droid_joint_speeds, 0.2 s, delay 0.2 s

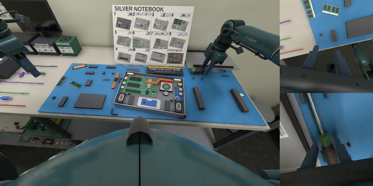R joints 84 40 -89 52 -88 84 104, 596 -360 35, 1 8 -100, -100 6 0, 40. L joints 122 72 -112 104 -78 97 1, 414 379 177, -1 0 -100, -51 -86 1, 37. Torso joints 368. Base. Head 0 52. Camera 105 0 440, 62 0 -78, 0 -100 0

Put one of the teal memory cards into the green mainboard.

[0.14, 0.58, 0.01, 1.07, -0.04, 0.17, 0.33, 0.63, -0.52, -0.45, -0.08, -0.83, -0.05, -0.50, 0.37, 0.66, 0.000, 0.000, 0.000, 0.00, 0.00, 0.00]
